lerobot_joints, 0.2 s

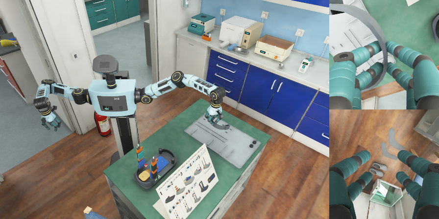R joints 87 117 -65 138 -73 103 128, 253 -400 234, 0 0 -100, 26 97 0, 37, tips 19 -27 132, 19 27 131, -19 27 131, -19 -27 131. L joints 2 125 -20 57 -53 97 -111, 314 669 340, 0 0 -100, 29 -96 0, 0, tips 18 8 131, 19 -9 131, -19 -9 131, -19 8 131. Torso joints 751. Base. Camera 1277 361 1314, -74 0 -67, 1 100 -1
{"right_j1.pos": 86.7, "right_j2.pos": 116.8, "right_j3.pos": -65.4, "right_j4.pos": 137.8, "right_j5.pos": -72.6, "right_j6.pos": 103.1, "right_j7.pos": 128.3, "right_grip.pos": 33, "right_thumb_x.pos": 18.6, "right_thumb_y.pos": -26.6, "right_thumb_z.pos": 131.5, "right_index_x.pos": 18.6, "right_index_y.pos": 26.6, "right_index_z.pos": 130.9, "right_middle_x.pos": -18.6, "right_middle_y.pos": 26.7, "right_middle_z.pos": 131.2, "right_ring_x.pos": -18.6, "right_ring_y.pos": -26.7, "right_ring_z.pos": 131.3, "left_j1.pos": 2.3, "left_j2.pos": 124.8, "left_j3.pos": -19.5, "left_j4.pos": 56.8, "left_j5.pos": -52.5, "left_j6.pos": 96.7, "left_j7.pos": -111.2, "left_grip.pos": 0, "left_thumb_x.pos": 18.4, "left_thumb_y.pos": 7.9, "left_thumb_z.pos": 130.6, "left_index_x.pos": 18.6, "left_index_y.pos": -8.7, "left_index_z.pos": 131.0, "left_middle_x.pos": -18.6, "left_middle_y.pos": -8.5, "left_middle_z.pos": 130.7, "left_ring_x.pos": -18.6, "left_ring_y.pos": 8.0, "left_ring_z.pos": 130.5, "t1.pos": 750.7, "forward.pos": 0.0, "left.pos": 0.0, "turn_left.pos": 0.0}

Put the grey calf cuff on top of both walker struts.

{"right_j1.pos": 86.7, "right_j2.pos": 116.8, "right_j3.pos": -65.4, "right_j4.pos": 137.8, "right_j5.pos": -72.6, "right_j6.pos": 103.1, "right_j7.pos": 128.3, "right_grip.pos": 33, "right_thumb_x.pos": 18.5, "right_thumb_y.pos": -26.6, "right_thumb_z.pos": 131.5, "right_index_x.pos": 18.6, "right_index_y.pos": 26.7, "right_index_z.pos": 130.8, "right_middle_x.pos": -18.6, "right_middle_y.pos": 26.8, "right_middle_z.pos": 131.2, "right_ring_x.pos": -18.6, "right_ring_y.pos": -26.8, "right_ring_z.pos": 131.2, "left_j1.pos": 1.7, "left_j2.pos": 125.5, "left_j3.pos": -18.8, "left_j4.pos": 57.9, "left_j5.pos": -51.9, "left_j6.pos": 96.4, "left_j7.pos": -108.8, "left_grip.pos": 0, "left_thumb_x.pos": 18.1, "left_thumb_y.pos": -13.3, "left_thumb_z.pos": 118.9, "left_index_x.pos": 18.6, "left_index_y.pos": 26.6, "left_index_z.pos": 104.6, "left_middle_x.pos": -17.6, "left_middle_y.pos": 25.5, "left_middle_z.pos": 105.7, "left_ring_x.pos": -17.6, "left_ring_y.pos": -25.0, "left_ring_z.pos": 106.6, "t1.pos": 750.7, "forward.pos": 0.2, "left.pos": -0.1, "turn_left.pos": 0.0}
